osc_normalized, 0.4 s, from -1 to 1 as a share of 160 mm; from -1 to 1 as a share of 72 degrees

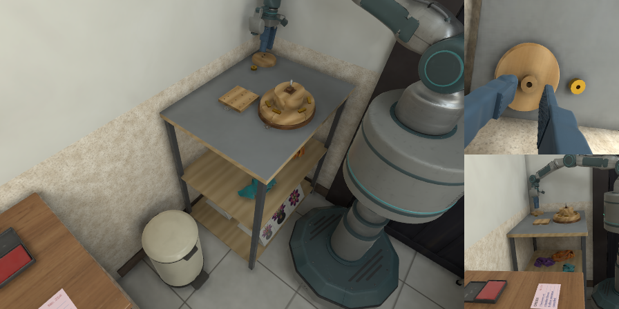R 771 -52 68, -5 18 -98, -23 96 18, 33. Base. Camera -133 792 705, 54 -39 -75, -59 -81 0

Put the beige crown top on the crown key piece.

[-0.006, -0.002, -0.017, 0.000, 0.000, 0.000, 0.27, 0.000, 0.000, 0.000]
